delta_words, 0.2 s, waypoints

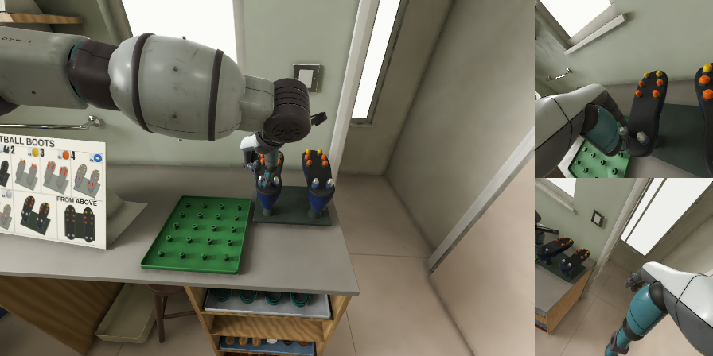R 449 45 202, 0 100 0, 5 0 100, 119, tips 21 -14 152, 30 130 154, 6 130 155. L -18 340 468, 2 100 2, 63 0 -78, 10, tips 21 -37 154, 23 -79 155, 9 -54 90. Base. Head 3 36. Camera 514, 0 59 81, 100 0 0

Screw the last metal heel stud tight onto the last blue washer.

R right 0 tipaway 0t500500500i500500500 L right 1 up 1 near 2 tipnear 1 ccw 25 tipleft 2t500500500i500500500m500500502 B500500500
